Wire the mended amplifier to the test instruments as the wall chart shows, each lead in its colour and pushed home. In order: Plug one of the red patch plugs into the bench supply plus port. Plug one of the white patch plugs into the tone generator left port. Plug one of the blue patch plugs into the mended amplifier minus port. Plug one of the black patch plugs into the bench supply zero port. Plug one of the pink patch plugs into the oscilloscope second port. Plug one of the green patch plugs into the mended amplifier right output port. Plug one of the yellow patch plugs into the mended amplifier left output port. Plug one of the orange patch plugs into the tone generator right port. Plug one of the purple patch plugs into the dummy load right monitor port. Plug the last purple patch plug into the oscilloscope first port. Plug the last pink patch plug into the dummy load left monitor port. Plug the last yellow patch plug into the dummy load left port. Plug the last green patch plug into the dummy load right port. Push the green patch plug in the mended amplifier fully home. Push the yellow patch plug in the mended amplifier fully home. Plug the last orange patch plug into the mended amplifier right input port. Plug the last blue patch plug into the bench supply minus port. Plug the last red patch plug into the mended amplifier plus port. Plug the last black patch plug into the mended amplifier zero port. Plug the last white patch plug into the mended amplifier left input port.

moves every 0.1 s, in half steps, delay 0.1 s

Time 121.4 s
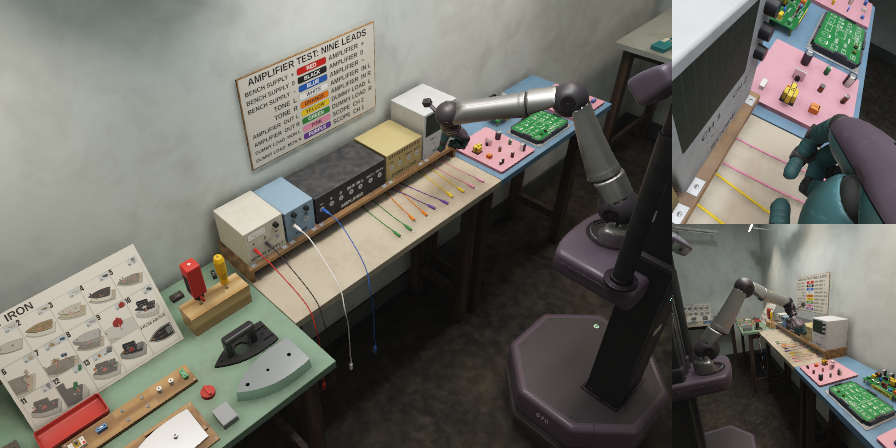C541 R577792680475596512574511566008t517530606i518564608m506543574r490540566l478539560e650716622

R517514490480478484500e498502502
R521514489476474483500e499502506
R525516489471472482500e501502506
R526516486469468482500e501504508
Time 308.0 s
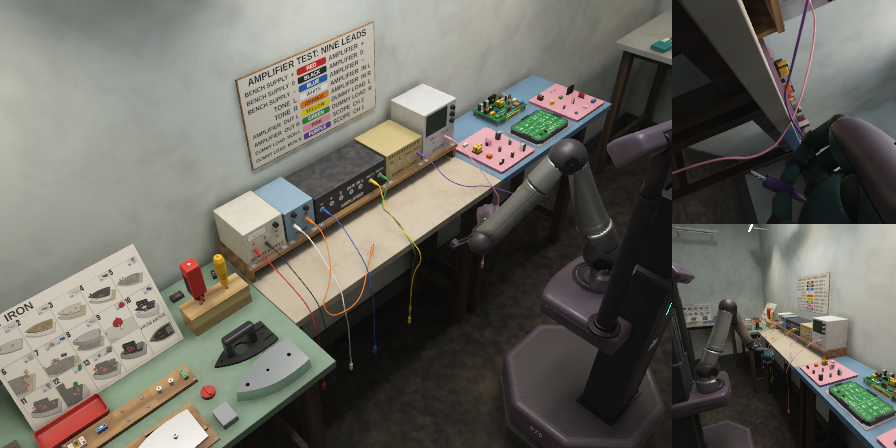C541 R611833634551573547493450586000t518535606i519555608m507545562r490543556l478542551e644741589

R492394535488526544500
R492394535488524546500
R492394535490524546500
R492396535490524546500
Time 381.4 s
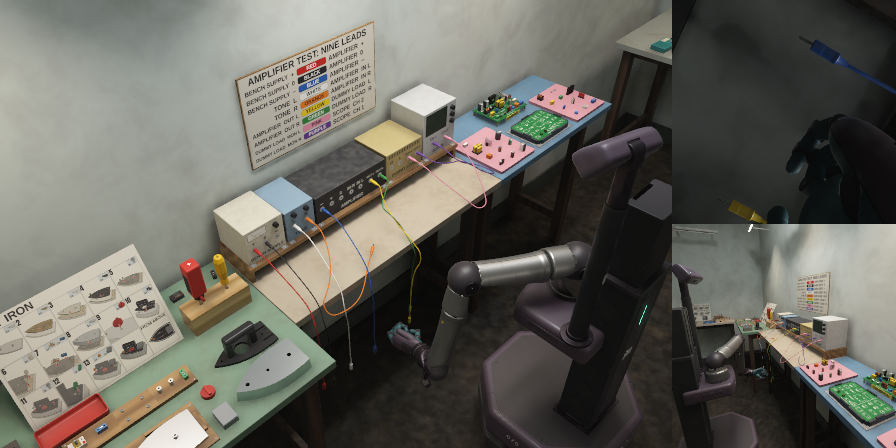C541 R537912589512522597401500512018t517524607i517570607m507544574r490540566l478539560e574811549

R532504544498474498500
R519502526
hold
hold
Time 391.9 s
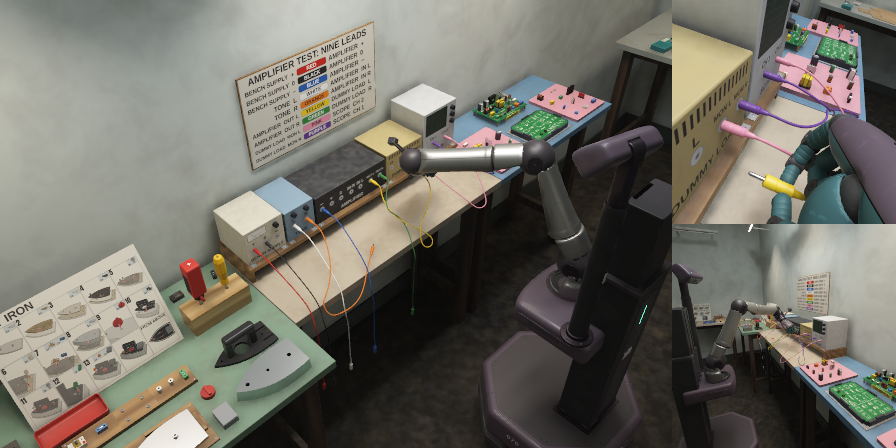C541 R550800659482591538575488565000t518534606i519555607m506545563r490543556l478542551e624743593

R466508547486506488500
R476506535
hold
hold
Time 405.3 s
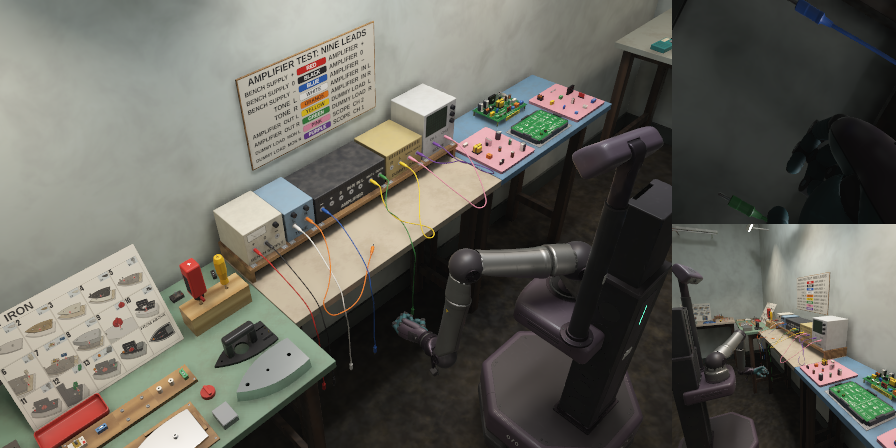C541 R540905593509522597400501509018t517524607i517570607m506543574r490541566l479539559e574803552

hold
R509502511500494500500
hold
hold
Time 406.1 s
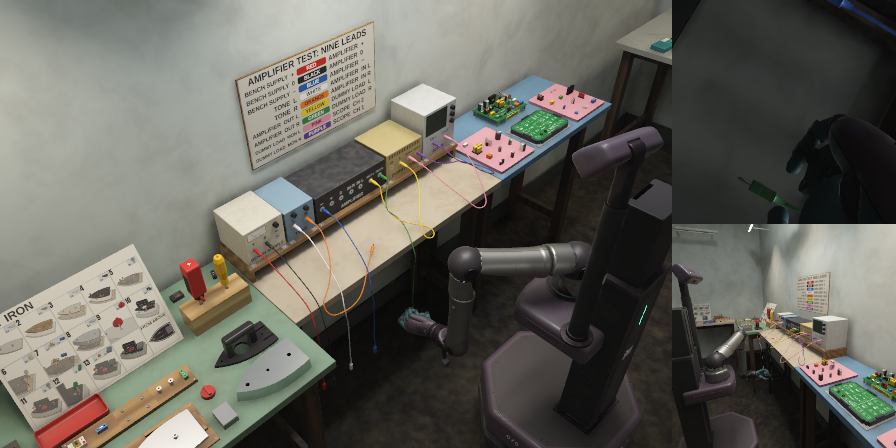C541 R544907599498524597400502498017t517525606i517570607m506543574r490541566l479539559e574803554

R498506533486500502500t500501500i500498500
R500508530t500504499i500496499m500500498r500500498l500500498
R500508528t500499500i500499500m500499500r500499500l500499500
R501506520498500500500t500502499i500496499m500500499r500500499l500500499
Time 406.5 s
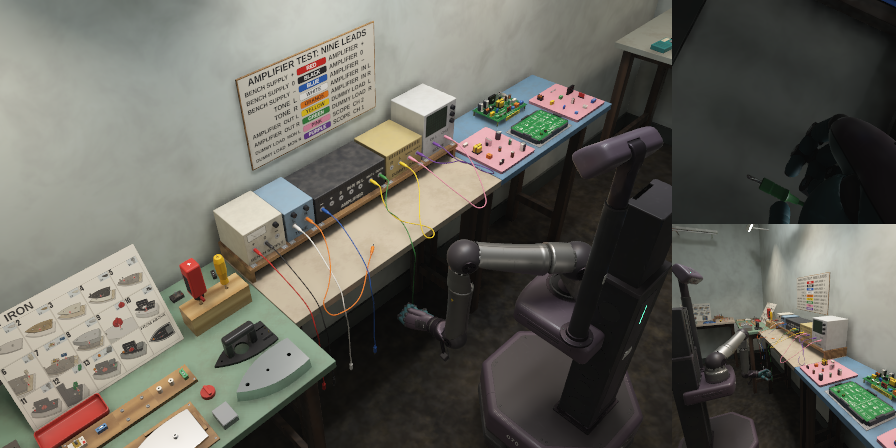C541 R543908604498531595400501498011t517528606i517566607m506544573r490541565l479539558e574801558

Rt500499500i500499500m500500501r500500501l500500501
Rt501504499i501496499m500500499r500500499l500501499
Rt500500501i499501501m500500501r500500501l500500501
Ri500502501
R502498500t500503501i500496501
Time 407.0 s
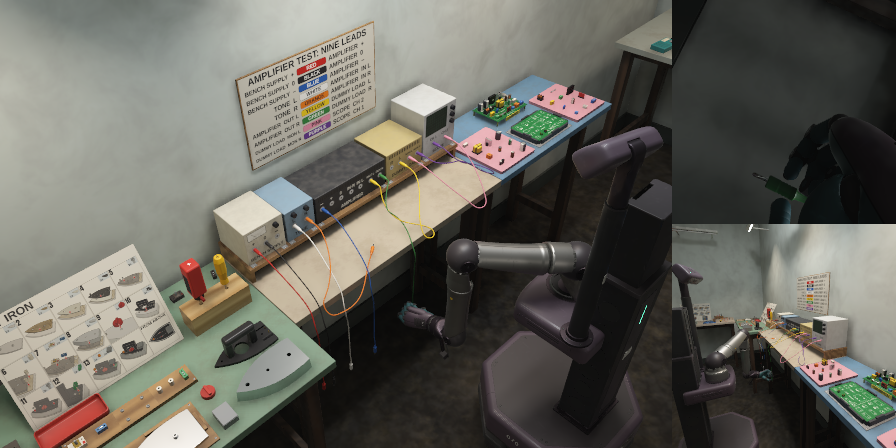C541 R543909606498532595400501498009t517530606i518564607m506543573r490540565l478539559e573801560

Rt500504500i500495500m500500501
Rt500504500i500495500
Rt500503500i501495500
Ri501495500
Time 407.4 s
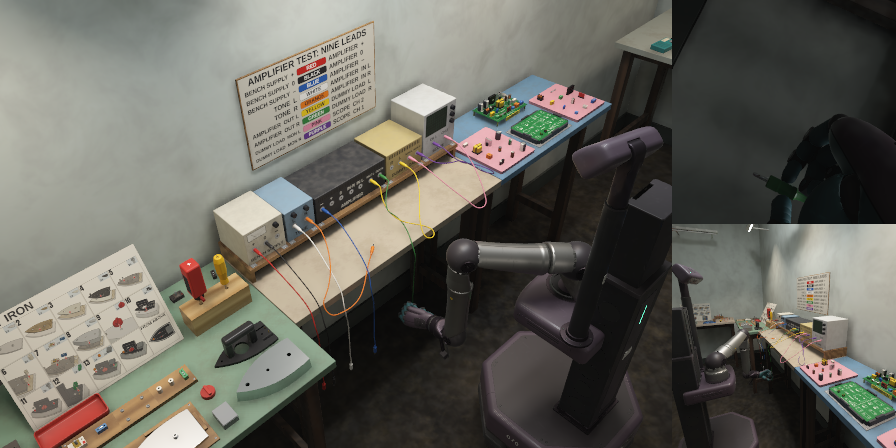C541 R543909606498532595400501498003t517533606i518560608m506543574r490540566l478539559e574801560

Rt500502500i501495500
Rt500499499i500499499
Rt501503497i501496497m500500498r500500498l501500499
Rt501507495i501494495m500500497r500500497l501500497
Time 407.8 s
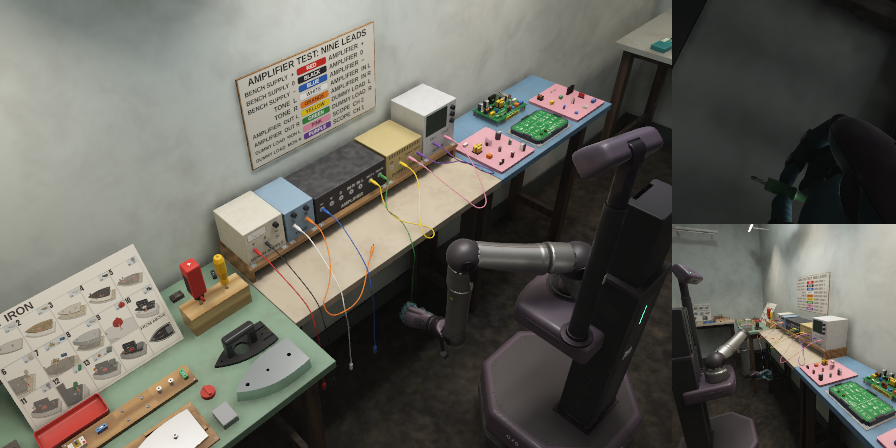C541 R543909606498532595400501498001t517533606i519556608m506543574r490540566l479539559e573801560

Ri501493496m500500497
Rt501508497i501492496m500500497r500500497l501500497
Rt501507498m500500497r500500497
Rm500500497r500500497l500500498
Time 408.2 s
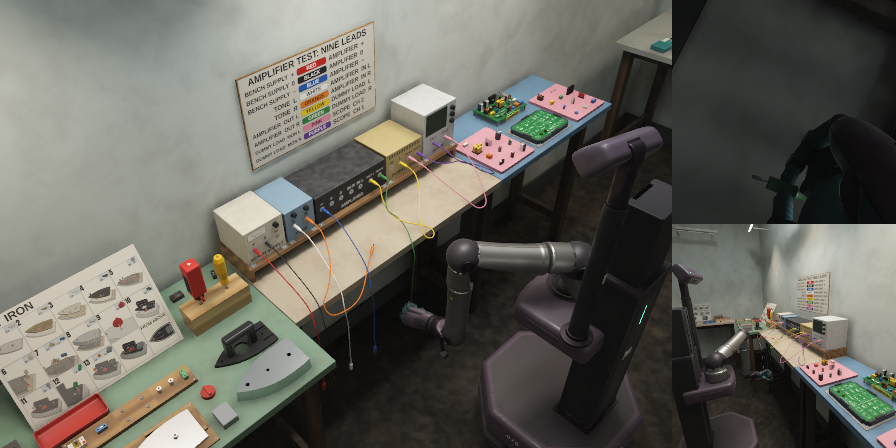C541 R543909606498532595400501498000t518535605i519555607m507543570r490540562l479539556e573801560

Rm500500497r500500497l500500498
hold
Rm500500497r500501497l500501498
hold
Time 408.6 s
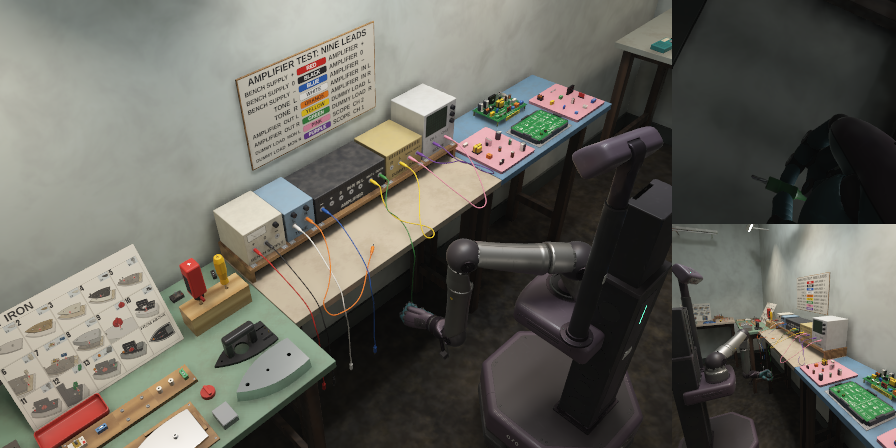C541 R543909606498532595400501498000t518535605i519555607m507544567r491540559l479539553e573801560

R507496493492504503500m500500497
R518492480481512507500t500506498i501494497m500501498r499501499l500501499
R526488466467520510500
R533484459461526511500t501505498m500501499r499501499l500501499
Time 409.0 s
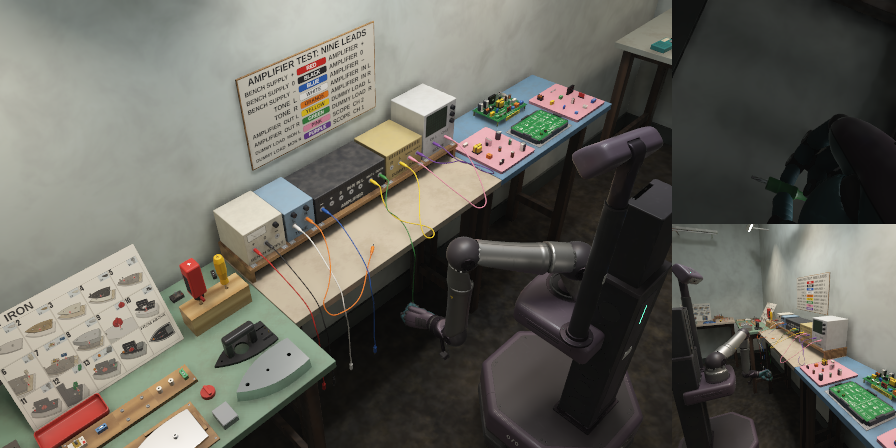C541 R544909605501537593400499501000t517535606i519555607m507544563r490541557l479541552e574800560

R535484457457528512500r500502499l500501499
R537482457457528514500
R535478459455528514500
R531470462455528514500
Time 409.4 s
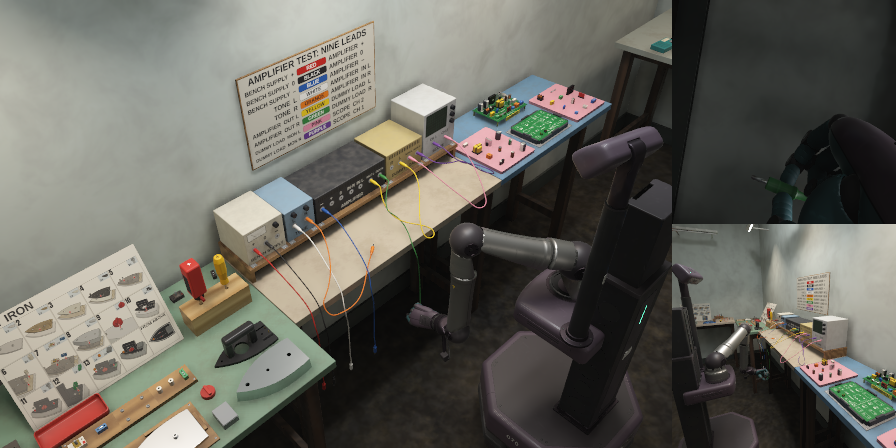C541 R550907598510557581401495516000t518535606i519555608m507545563r490543556l478542551e576791565

R526456468455528514500
R523442475455528512500
R520428481455528512500
R516418486455528512500
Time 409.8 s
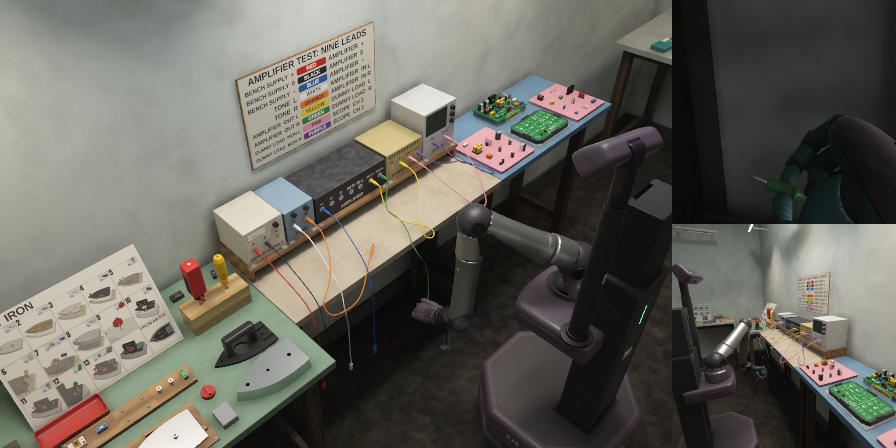C541 R555900592517578560406494534000t518535606i519555608m507545563r490543556l478542551e584774574

R515412488457526514500
R515408488457526514500
R513400490459526513500
R509390493461524511500
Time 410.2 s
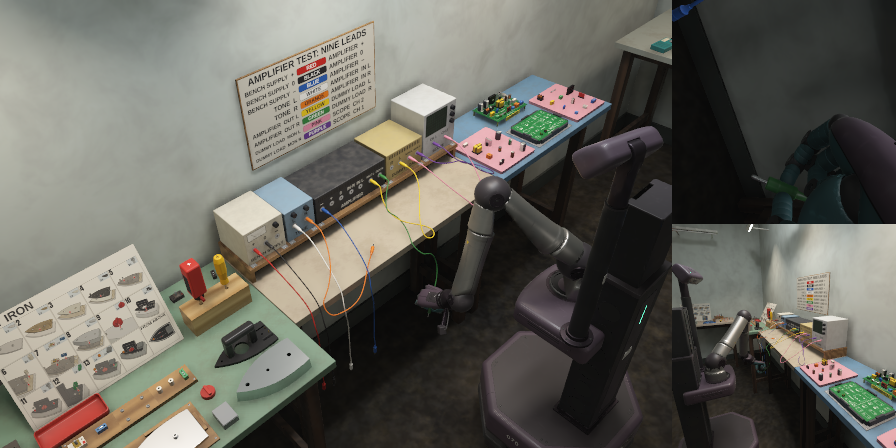C541 R557889589518589541412497547000t518535606i519555608m507545563r490543556l478542551e594762580

R507378495465522511500
R506366497467520508500
R504358499469518508500
R502350502471518508500
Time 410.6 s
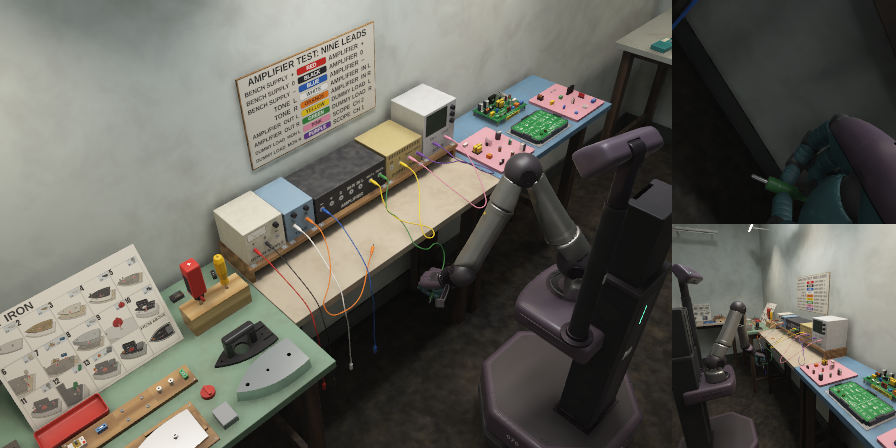C541 R558870588517596521418502557000t518535606i519555608m507545563r490543556l478542551e613746583

R500348502473516510500
R500346502473516510500
R500348502473516508500
R502350502473518508500
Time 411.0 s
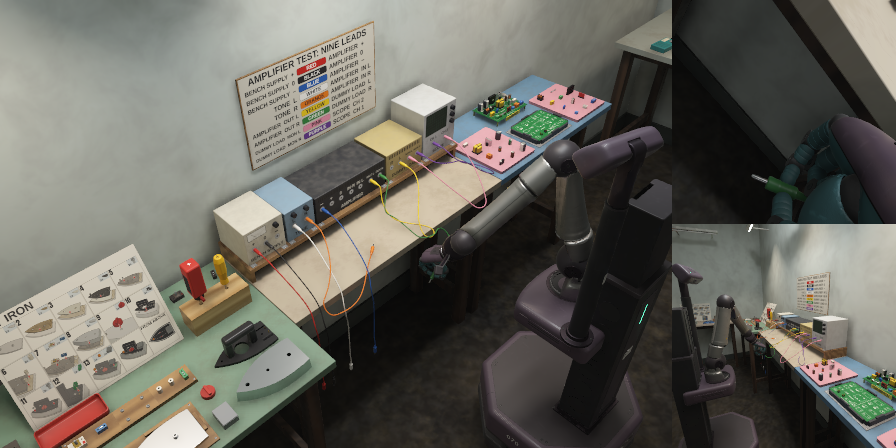C541 R557844588513599503424508565000t518535606i519555608m507545563r490543556l478542551e642734579

R502354504475522507500
R503362508475528507500
R504370514475532507500
R504378518475538507500
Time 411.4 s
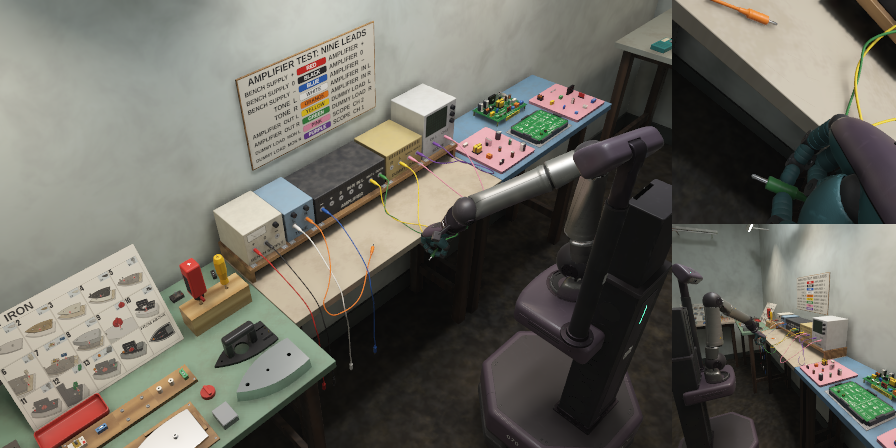C541 R557822588508599488434514573000t518535606i519555608m507545563r490543556l478542551e655732571

R505384522477542507500
R507386525477546507500
R508390527477548507500
R508392527479548507500
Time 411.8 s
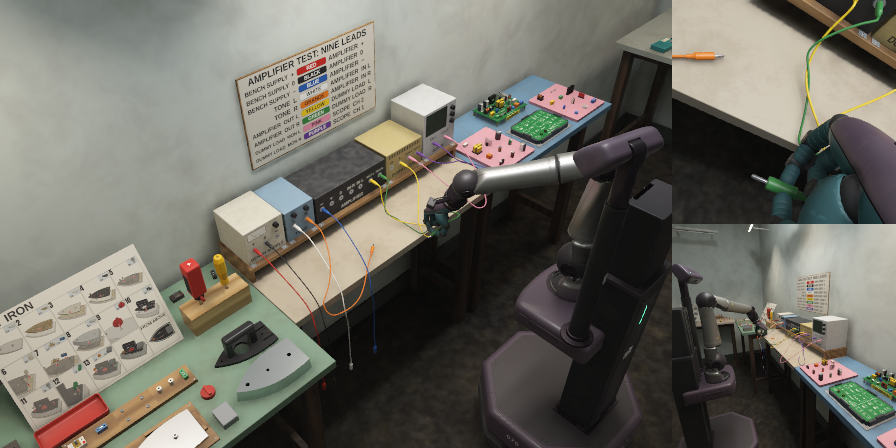C541 R557806591501597476449521583000t518535606i519555608m507545563r490543556l478542551e659731568

R506400531479548507500
R505414536481548507500
R503432542482550504500
R501452550486552504500
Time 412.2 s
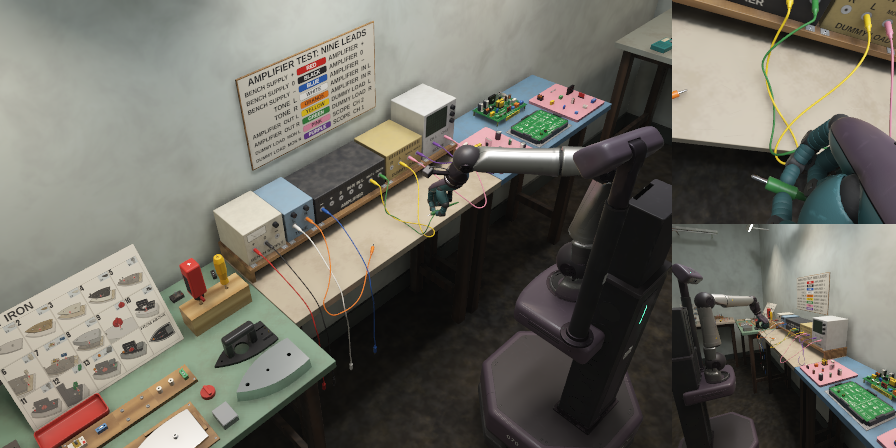C541 R558791595490594467471529591000t518535606i519555608m507545563r490543556l478542551e660731566

R499468555488552502500
R498478559490552501500
R498484563490552501500
R498486565490552501500
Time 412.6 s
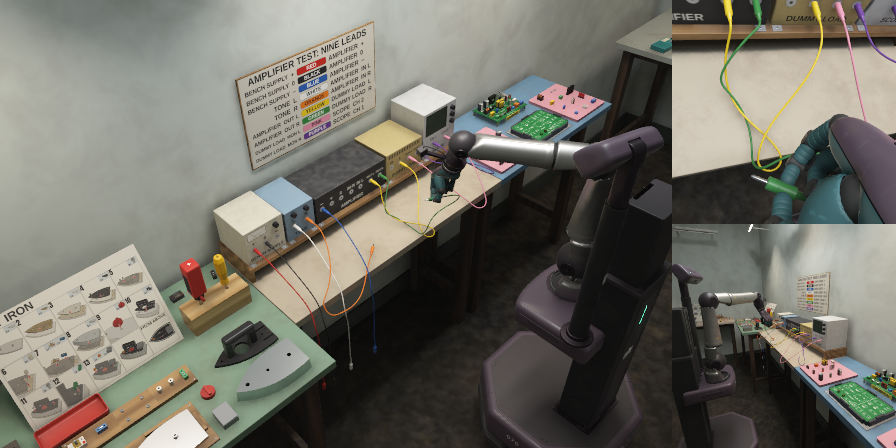C541 R557785604479591465497535594000t518535606i519555608m507545563r490543556l478542551e657732570

R498488565490552501500
R498488563492552501500
R496490563494552501500
R494494563498550500500e469506542
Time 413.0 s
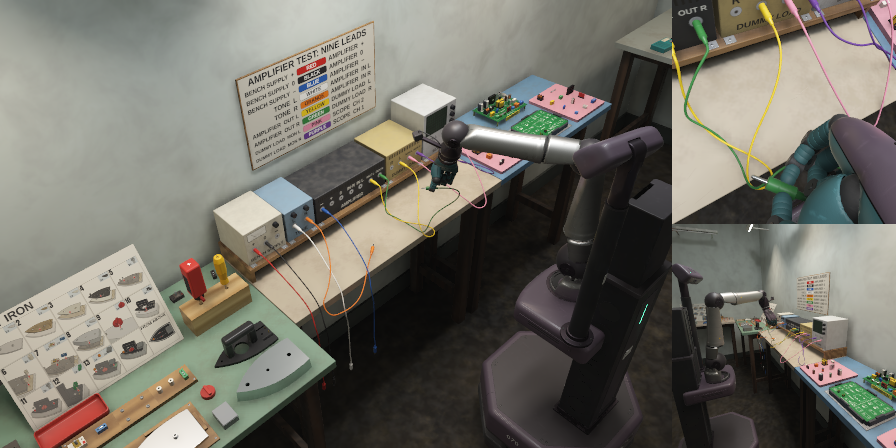C541 R555783614469589468523540589000t518535606i519555608m507545563r490543556l478542551e652732575

R490502564504546499500
R486512566514542496500
R482522567523538493500
R477532568533534490500
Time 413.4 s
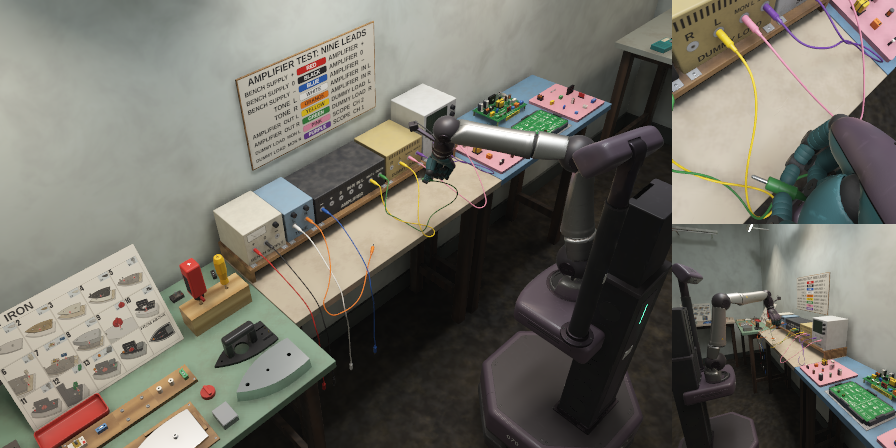C541 R553784624463591479545537581000t518535606i519555608m507545563r490543556l478542551e647733581

R473538570539530489500
R471542570543528486500
R471544570545528486500
R471546570545528486500
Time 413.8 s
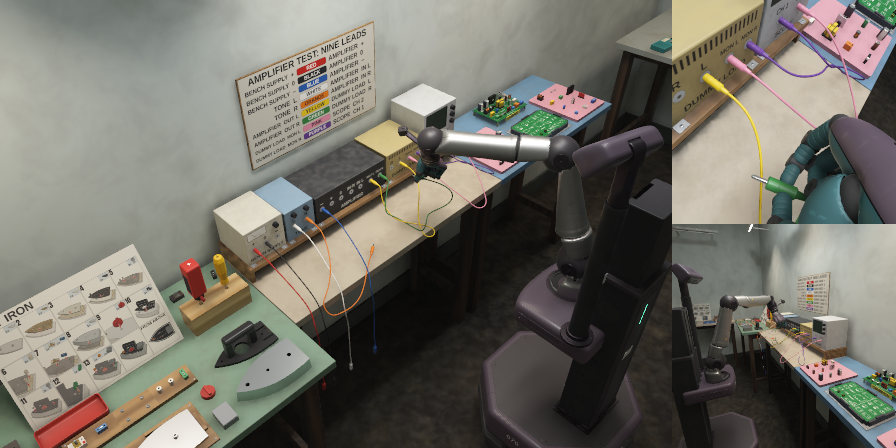C541 R549790636468595503560518578000t518535606i519555608m507545563r490543556l478542551e637736586

R471546570545528486500
R471546570545526486500
R476538560537522489500
R485526538525514493500
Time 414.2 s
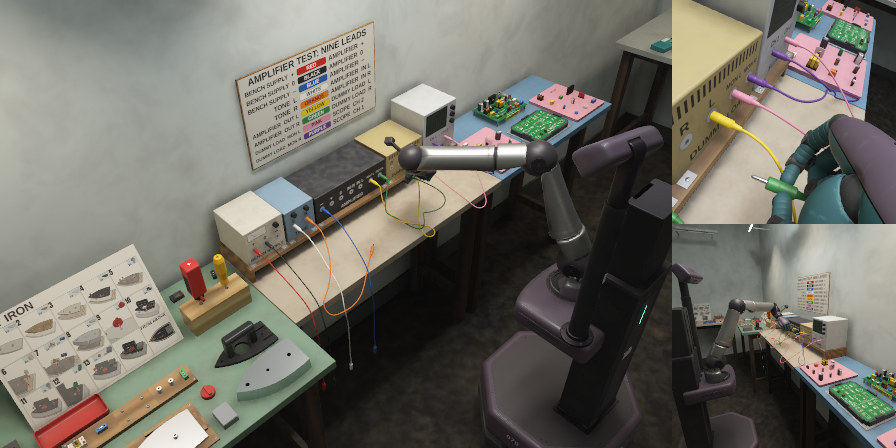C541 R544798649478593530572495570000t518535606i519555608m507545563r490543556l478542551e625741590

hold
hold
hold
hold
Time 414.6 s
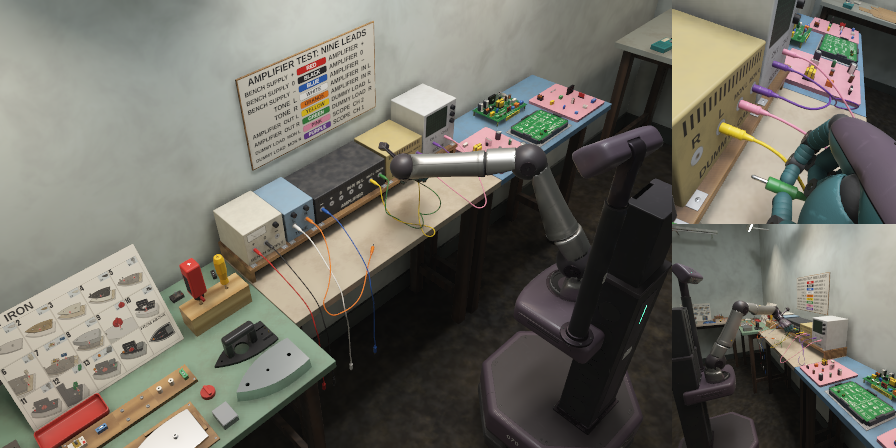C541 R543800652481591538574488566000t518535606i519555608m507545563r490543556l478542551e618745591

R502498500
hold
R495498509498502498500t500507497i501493496
R481502525493506495500
R469504540489510491500t501508497i502491496
R460506550486512488500
